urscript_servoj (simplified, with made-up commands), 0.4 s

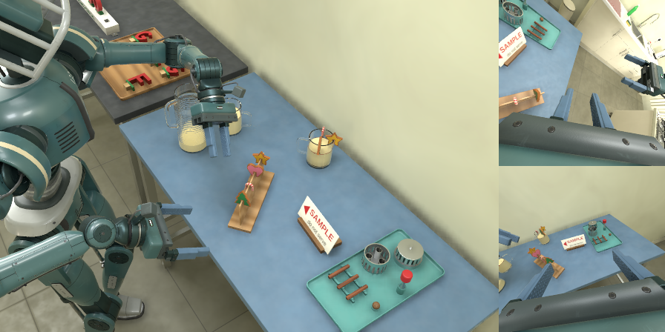R joints 20 96 -23 135 -128 24 43, 461 -270 290, 82 39 -43, 44 -90 1, 110. L joints 73 30 -60 102 -94 63 27, 491 -34 296, 21 -75 -63, -69 -57 45, 33. Torso joints 488. Base. Camera 626 -911 1176, -5 69 -72, 100 7 0
right: servoj([0.3414, 1.6814, -0.4094, 2.3537, -2.2292, 0.4241, 0.7587])
right: rq_move(0)
left: servoj([1.2727, 0.5156, -1.0451, 1.7806, -1.6382, 1.1042, 0.4670])
left: rq_move(179)
set_torso([0.488])
set_base([0.000, 0.000, 0.0000])

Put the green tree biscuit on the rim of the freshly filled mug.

right: servoj([0.3408, 1.6816, -0.4090, 2.3530, -2.2274, 0.4228, 0.7570])
left: servoj([1.3573, 0.4152, -1.2003, 1.7104, -1.8302, 1.2439, 0.7185])
